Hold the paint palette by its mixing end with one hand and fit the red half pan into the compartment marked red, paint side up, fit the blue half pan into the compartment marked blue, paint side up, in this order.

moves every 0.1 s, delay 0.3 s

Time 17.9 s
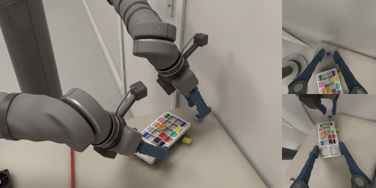C537 R500626372543575550576500435075e391577359 L535626402546586523544500410033e483571468

L503508501
hold
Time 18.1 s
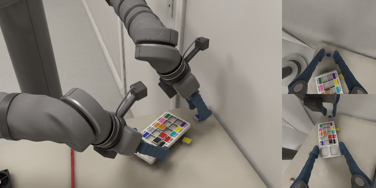C537 R500626372543575550576500435075e391577359 L536629403546586523544500410033e482571468

hold
L500500500500501500482
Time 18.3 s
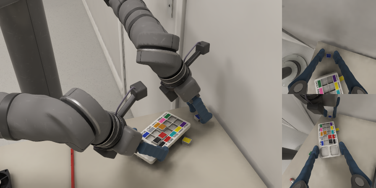C537 R500626372543575550576500435075e391577359 L536631403546586523544500410033e481572468

hold
hold
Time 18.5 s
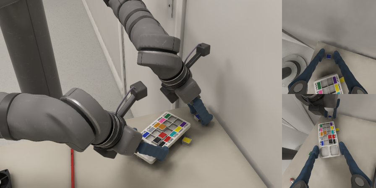C537 R500626372543575550576500435075e391577359 L537632403546586523544500410033e481572468

hold
hold
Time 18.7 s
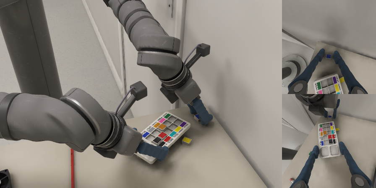C537 R500626372543575550576500435075e391577359 L537632403546586522544500410033e481572468

hold
L500499500
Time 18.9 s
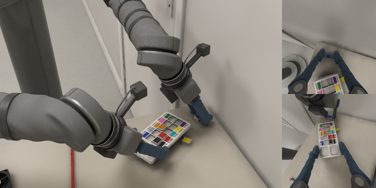C537 R500626372543575550576500435075e391577359 L537632403546586522543500410033e481572468

L499493499500501500500
L497484498500502501496
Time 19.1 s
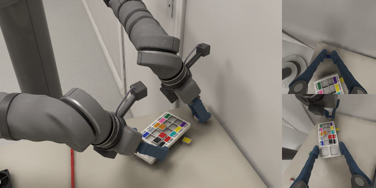C537 R500626372543575550576500435075e391577359 L537632403546586522543500410018e481572468

L494471495500505501500
L488461490500507502500e512493503
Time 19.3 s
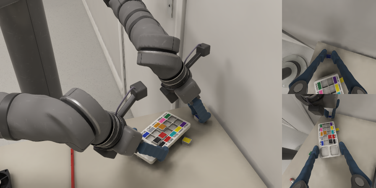C537 R500626372543575550576500435075e391577359 L537632403546586522543500410018e481572468

L477462481500509502500e505488497
L466470473500511503500
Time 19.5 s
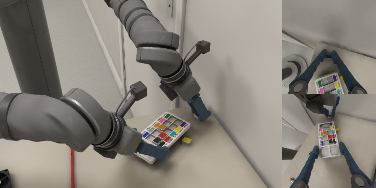C537 R500626372543575550576500435075e391577359 L536629403546586521542500409018e482572469

L459484468500516504500
L459492467499522504500e492500495
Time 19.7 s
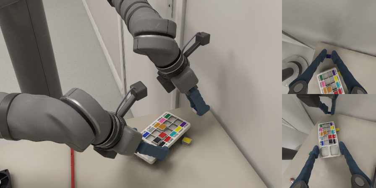C537 R500626372543575550576500435075e391577359 L534623401547586519538500407018e484572470

L464498470499530504500e497512505
L468500473499536503500e502519513
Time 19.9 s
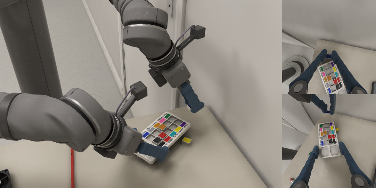C537 R500626372543575550576500435075e391577359 L528618397546587516532500405018e484570469

L471502475499540502500e502525517
L472503476498541501500e502526518
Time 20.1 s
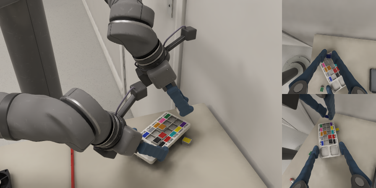C537 R500626372543575550576500435075e391577359 L522617391546588510519501402018e481569467

L473505478498540499500e501526518
L476506480498537497500e500524518
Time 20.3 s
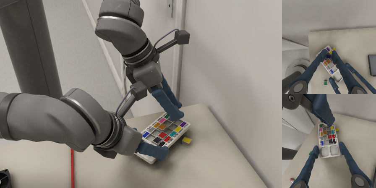C537 R500626372543575550576500435075e391577359 L517617387546589500499500400018e482572468

L480507483498532496500
L484507486498527496500
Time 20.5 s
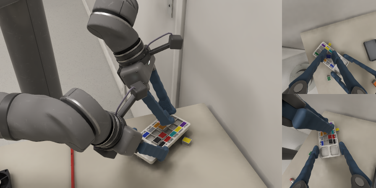C537 R500626372543575550576500435075e391577359 L512617383544589488475500403018e482576471

L488506490498520497500
L492506494498514498500
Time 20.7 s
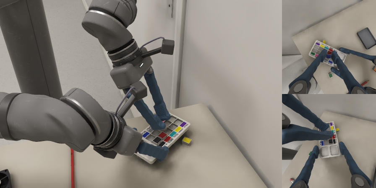C537 R500626372543575550576500435075e391577359 L508618380542588479455499410018e482580474

L496503496
hold
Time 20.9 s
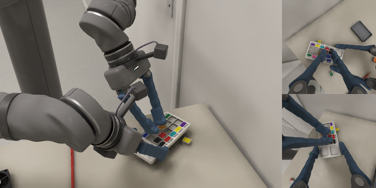C537 R500626372543575550576500435075e391577359 L505619377540587471442500418018e482583476

hold
hold
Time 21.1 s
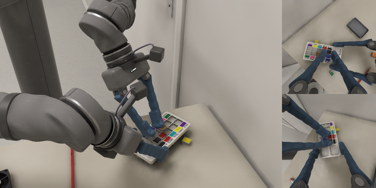C537 R500626372543575550576500435075e391577359 L504620376539586468436500423018e481585478

hold
L500502500499502499500
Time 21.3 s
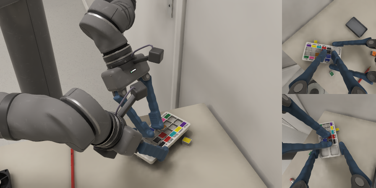C537 R500626372543575550576500435075e391577359 L504621376539586466435499424018e481586478

L500504501498503498500
L500506501497505497500
L500506501497505497500
L500506501498504498500
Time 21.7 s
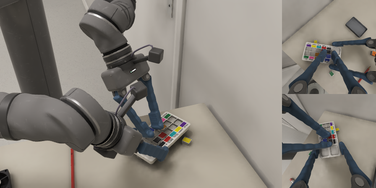C537 R500626372543575550576500435075e391577359 L504621376539586466435499424018e481586479

L500506500498503499500
L500507500
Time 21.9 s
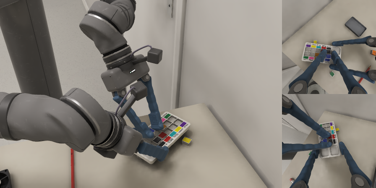C537 R500626372543575550576500435075e391577359 L504621376539585464433499426018e481588480

L500506500
L500504500
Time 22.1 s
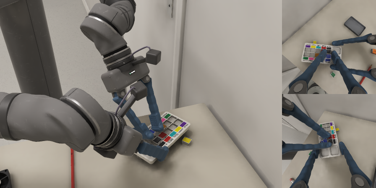C537 R500626372543575550576500435075e391577359 L504622376539584462431499428018e481590482

hold
hold
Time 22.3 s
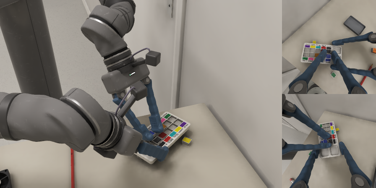C537 R500626372543575550576500435075e391577359 L504624376539583460430499429018e481591483

hold
L500500500500500500510
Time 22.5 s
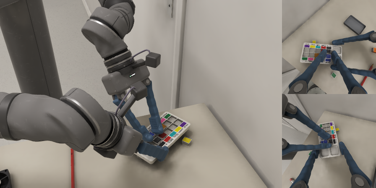C537 R500626372543575550576500435075e391577359 L504624376539583460430499429018e480591483

L500500500500500500508
hold
hold
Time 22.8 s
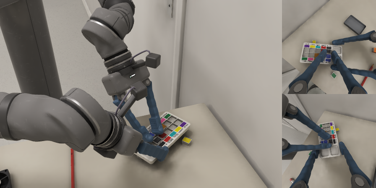C537 R500626372543575550576500435075e391577359 L504625376539583460430499429018e480591483

hold
L500496500
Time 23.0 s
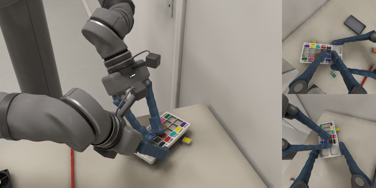C537 R500626372543575550576500435075e391577359 L504625376539583460430499429023e480591483

R500500499500501500500 L500491500
R501500495499505500500 L500483501
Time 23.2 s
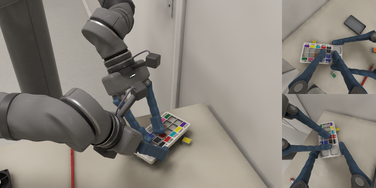C537 R500626372543575550576500435075e391577359 L504625376539583460430499429026e480591483

R503500488499510501500 L499477502500500500511
R505500479499519501500 L497472504
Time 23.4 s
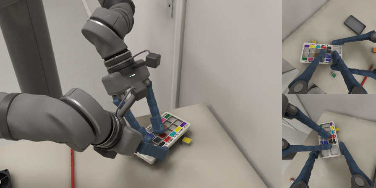C537 R500626372543575550576500435075e391577359 L504624376539583460430499429026e480591483

R507499470499527501500e484509503 L494469506501500500518
R508500465499532500500 L493469508
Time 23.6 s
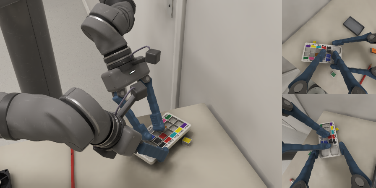C537 R501626371544576548574500433075e391577359 L504621376539583460430498429026e481591483

R508500464500534499500 L492471507501500500515e507491497
R507503471500530498500 L493476507
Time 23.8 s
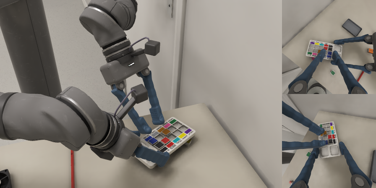C537 R501626368548576543567500425075e389577359 L503617377539583460430498429026e482589482

R505506479500525498500 L494480505
R502509489500517498500 L496485504
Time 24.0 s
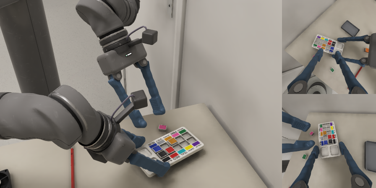C537 R503626362555577533552500414075e386579359 L502611378539583460430499429047e484587482

R501512495500510499500 L498490503
R500512499
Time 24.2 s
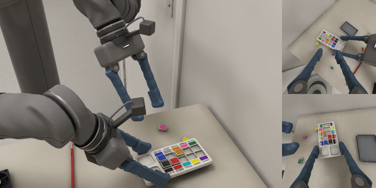C537 R504626357561576523536500407075e384581360 L501607379539583460430499429048e485586482

R500511500 L500497500500500500503
R500508500 L500499500
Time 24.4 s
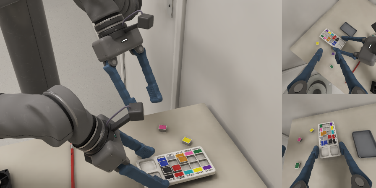C537 R504628355563575517527499404075e382583361 L500605380539583460430499429048e486585481

hold
hold
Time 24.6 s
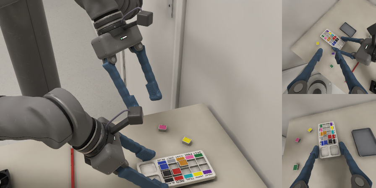C537 R504630355564575516525499403075e381584362 L500604380539583460430499429048e486585481

hold
hold
